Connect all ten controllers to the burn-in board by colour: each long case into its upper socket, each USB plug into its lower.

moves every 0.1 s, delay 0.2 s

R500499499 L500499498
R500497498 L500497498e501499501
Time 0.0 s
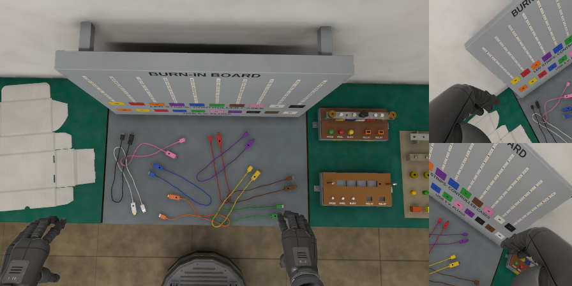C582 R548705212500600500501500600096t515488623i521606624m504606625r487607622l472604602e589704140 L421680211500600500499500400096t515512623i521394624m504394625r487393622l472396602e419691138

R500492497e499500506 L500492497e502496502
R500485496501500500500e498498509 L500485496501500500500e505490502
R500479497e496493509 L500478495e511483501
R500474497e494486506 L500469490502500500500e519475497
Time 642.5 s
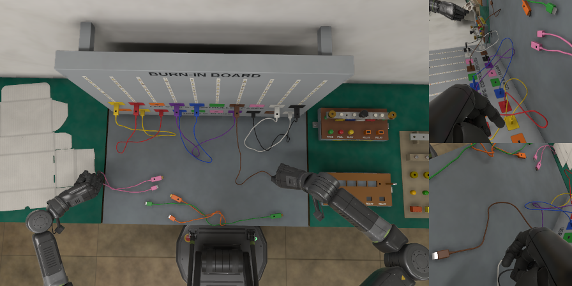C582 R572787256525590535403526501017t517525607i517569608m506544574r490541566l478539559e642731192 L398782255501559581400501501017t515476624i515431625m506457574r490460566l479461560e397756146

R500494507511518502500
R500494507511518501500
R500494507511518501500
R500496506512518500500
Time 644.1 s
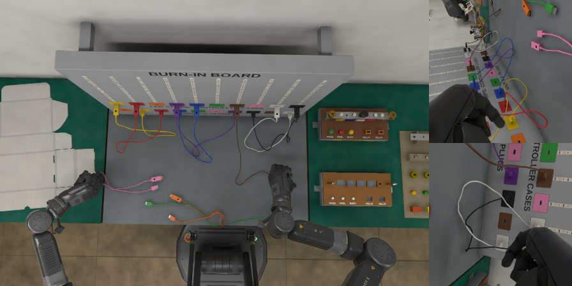C582 R572788256567562541446501584017t517525607i517569608m506544574r490541566l478539559e628756191 L398782255501559581400501501017t515476624i515431625m506457574r490460566l479461560e397756146

R500545484e496512487
R500543491e494511490
R500539496e493510492
R501533499e494508495
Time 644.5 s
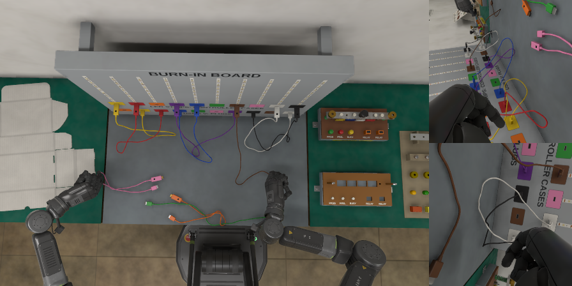C582 R572801249571558540451500587017t517525607i517569608m506544574r490541566l478539559e625761187 L398782255501559581400501501017t515476624i515431625m506457574r490460566l479461560e397756146

R501526500
R501517500
R501508500
hold
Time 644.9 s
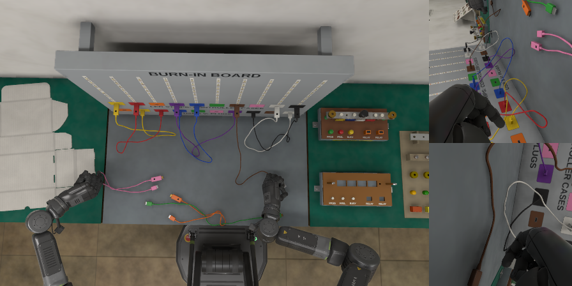C582 R572814248571558540451500587017t517525607i517569608m506544574r490541566l478539559e622765184 L398782255501559581400501501017t515476624i515431625m506457574r490460566l479461560e397756146

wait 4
R501500501
hold
hold
hold
R501495502500504500500t500499500i500501500
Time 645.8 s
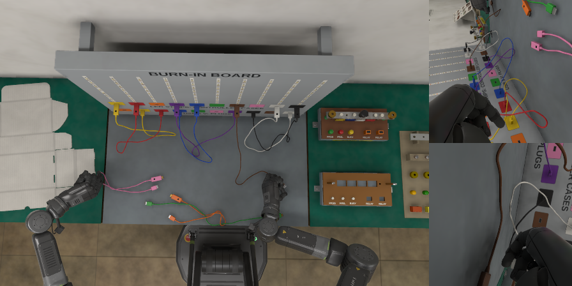C582 R572817248571558540451500587017t517525607i517569608m506544574r490541566l478539559e622766184 L398782255501559581400501501017t515476624i515431625m506457574r490460566l479461560e397756146

R501490505500509500500
R501487509500514500500
R501488511500518500500
R501490511500520500500
R501490510500521500500
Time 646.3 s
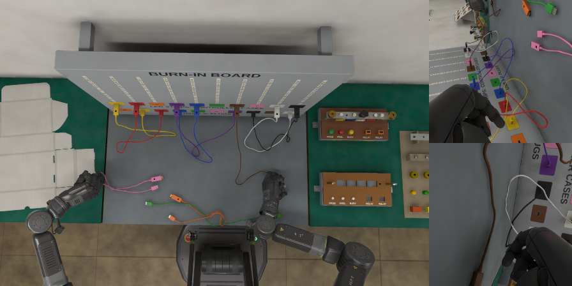C582 R572814249574558533460500592018t517524607i517570608m506544574r490541566l478539559e618767186 L398782255501559581400501501017t515476624i515431625m506457574r490460566l479461560e397756146

R501491510500521500500e473506516
R501491510500521500500
R502491510500521500500
R502492510500521500500
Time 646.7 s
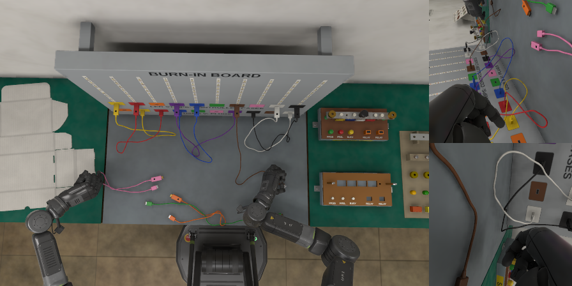C582 R572810252580559511487500599018t517524607i517570608m506544574r490541566l478539559e608771191 L398782255501559581400501501017t515476624i515431625m506457574r490460566l479461560e397756146

R501491511500521500500e468506509
R501491512500521500500e459514499
R501491511500520500500e451518492
R502492509500521500500e448515492
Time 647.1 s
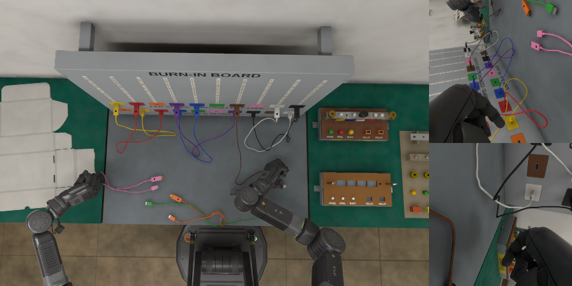C582 R573807256580559487516500599018t517524607i517570608m506544574r490541566l478539559e597773196 L398782255501559581400501501017t515476624i515431625m506457574r490460566l479461560e397756146

R503496505500521500500e450509494
R504502499500520500500e456505494
R504511488500517499500e465505489
R503516481501515499500e473506485
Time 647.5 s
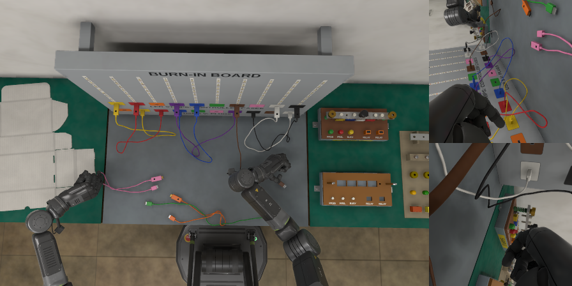C582 R573804258572559465543500590018t517524607i517570608m506544574r490541566l478539559e577778194 L398782255501559581400501501017t515476624i515431625m506457574r490460566l479461560e397756146

R502521476501510499500e485508481
R502521477500505500500
R502520482
R502517488e506504492
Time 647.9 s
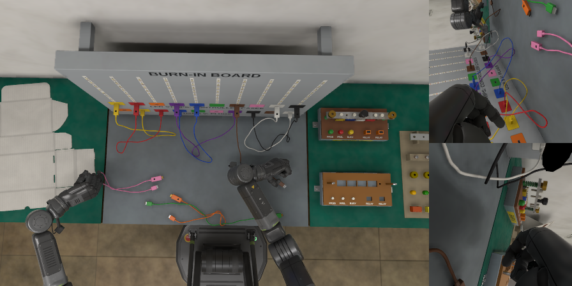C582 R573810252564559451561500579018t517524607i517570608m506544574r490541566l478539559e567780188 L398782255501559581400501501017t515476624i515431625m506457574r490460566l479461560e397756146

R501511494e506502497
hold
hold
hold
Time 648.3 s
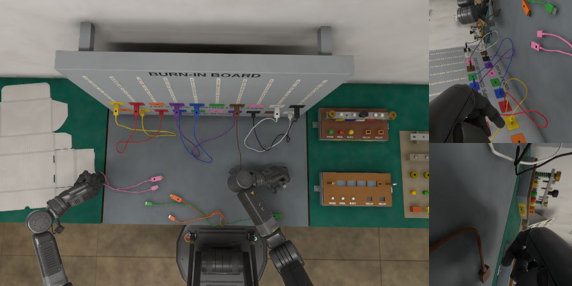C582 R574817246564559450562500578018t517524607i517570608m506544574r490541566l478539559e568782184 L398782255501559581400501501017t515476624i515431625m506457574r490460566l479461560e397756146

R506501496503499498500t500503500i500497500
R511503492506498496500t500503499i500497499
R514506489506498496500t500502500i500498500
R512508491504499497500t500502499i500497499
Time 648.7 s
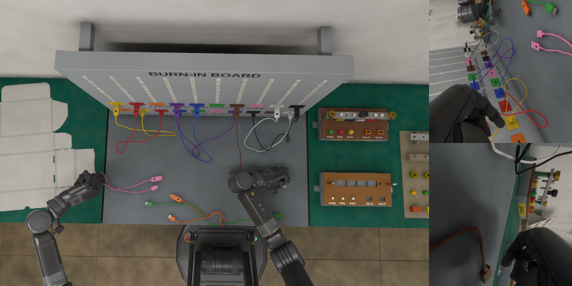C582 R575817245565559452561497579016t517525607i517568608m506544574r490541566l478539559e569783184 L398782255501559581400501501017t515476624i515431625m506457574r490460566l479461560e397756146

R508510494t500506498i501494498m500500497r500500497l501500498
R504511498t500499500i500499500m500499500r500499500l501500500
R502507500t500499501i500502501m500500501r500500501
hold
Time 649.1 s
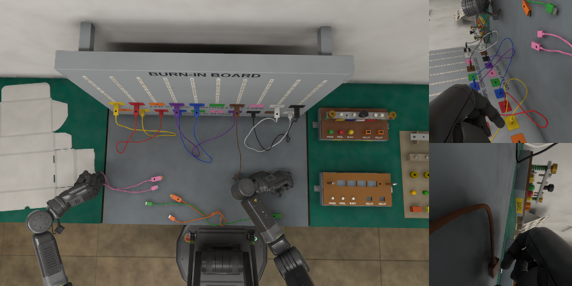C582 R579820242568559455560491579009t517529605i518564606m506544572r490541564l479539558e573785178 L398782255501559581400501501017t515476624i515431625m506457574r490460566l479461560e397756146

R501500500l500500501
Rt500499500
hold
R499500501
R496500504
R493500506t501499501
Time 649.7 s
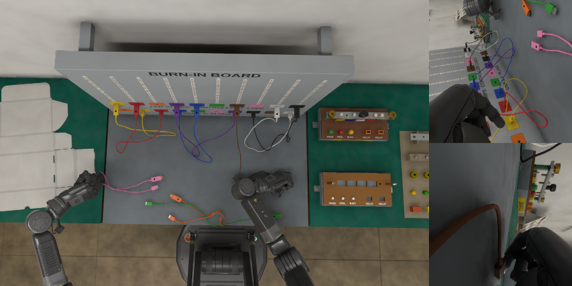C582 R579822242567559455560491579013t517527606i518567607m506544574r490541566l479539560e573785178 L398782255501559581400501501017t515476624i515431625m506457574r490460566l479461560e397756146

R492500507
R492500507
R493501506e496496509
R493501506e499496510
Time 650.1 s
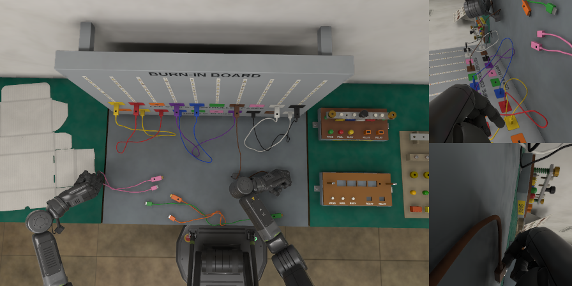C582 R576822244568559455560491579014t517527606i518567607m506544574r490541566l479539560e570784180 L398782255501559581400501501017t515476624i515431625m506457574r490460566l479461560e397756146

R494501506e499496511
Rt502500500
R502501500t503500500
R504501497
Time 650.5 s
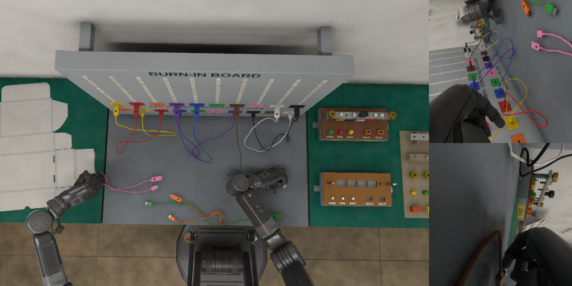C582 R573822246568559455560491580014t516527607i518567607m506544574r490541566l479539560e569783184 L398782255501559581400501501017t515476624i515431625m506457574r490460566l479461560e397756146

Rt503500500
R504501498
hold
hold
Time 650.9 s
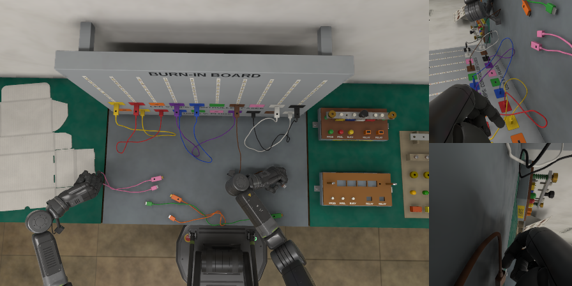C582 R573822246567559455560491579013t517527606i518567607m506544574r490541566l479539560e570783184 L398782255501559581400501501017t515476624i515431625m506457574r490460566l479461560e397756146

Rt502502501i500498500
Rt501504501i500495500
hold
Rt501504500i501495500
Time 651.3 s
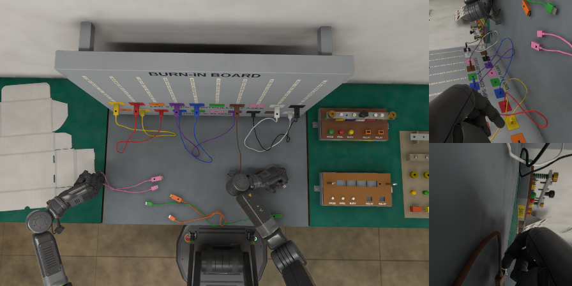C582 R573822246567559455560492579012t517528606i518566608m506544574r490541566l479539560e570783184 L398782255501559581400501501017t515476624i515431625m506457574r490460566l479461560e397756146

Ri501495500
Rt501502500i501495500
Rt501498500i500499500
Rt501501499i500498498m500500499r500500499l500500499
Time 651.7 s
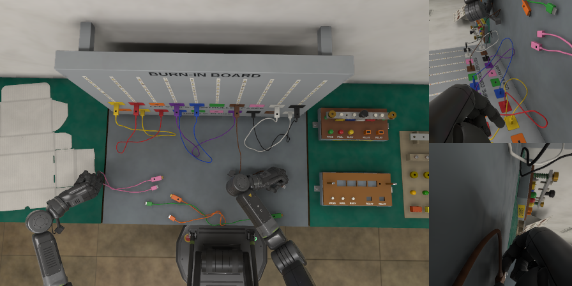C582 R574822246567559455560492579005t516531606i518560608m506544574r490541566l479539560e570783184 L398782255501559581400501501017t515476624i515431625m506457574r490460566l479461560e397756146

Rt502504498i501496497m500500497r500500497l500500497
Rt502506498i501495497
R501500500t502506498i501493497m500500497r500500497l501500497
Rm500500497r500500497l501501498
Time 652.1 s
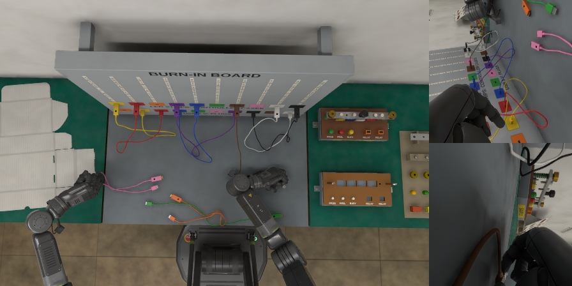C582 R574822246567559455560492579004t517532605i519560607m506544572r490541564l479539558e570783184 L398782255501559581400501501017t515476624i515431625m506457574r490460566l479461560e397756146

Rm500500497l501501498
Rm500500497r500500497l500500498
hold
Rm500500497r500500497l500500498
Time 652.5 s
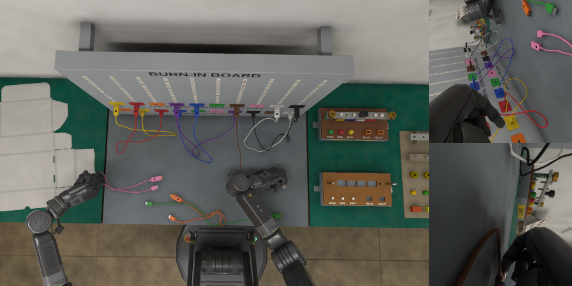C582 R574822246567559455560491579004t517533606i518560608m507544569r490540561l479540555e570783184 L398782255501559581400501501017t515476624i515431625m506457574r490460566l479461560e397756146

hold
Rm500500497r499501498l500501498
hold
hold
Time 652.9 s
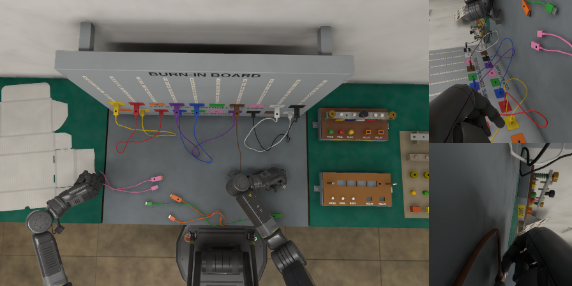C582 R574822246567559455560491579004t517533606i518560608m507544565r490541558l479540552e570783184 L398782255501559581400501501017t515476624i515431625m506457574r490460566l479461560e397756146

R502494500t502510495i502488493m500501499r500502499
R502487500t503516492i504483490m500501500
R501479500t502515492i503484490m500501499l500501499e499500497
R500474500500499500500t501510495i502488494r500501499e495501494
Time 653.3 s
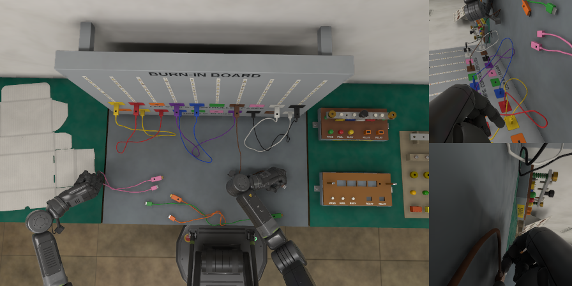C582 R574821246567559455560491579004t517533606i518560608m507545563r490542557l478541552e570783184 L398782255501559581400501501017t515476624i515431625m506457574r490460566l479461560e397756146

R500469500500496500500t501507496i502491495e497503492
R501466500499491500500e502504490
R501462500499487501500e504505486
R501459499498483501500t500507496e507505486
